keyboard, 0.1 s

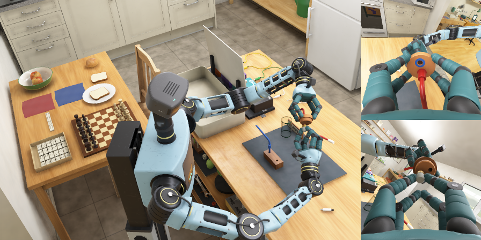R 350 1067 1144, 14 -41 90, 68 -62 -39, 9, tips 18 -13 130, 19 12 130, -19 5 130, -19 -5 130. L 347 1026 1181, -12 42 -90, -96 -27 0, 34, tips 19 25 130, 19 -25 130, -19 -24 130, -19 25 131. Base. Camera 1394, -8 64 77, 99 13 0

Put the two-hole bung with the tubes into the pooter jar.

R> a2 w1 i1 q3 j6 x9 L> a1 k1 e3 l6 x15 index 0 -1 0
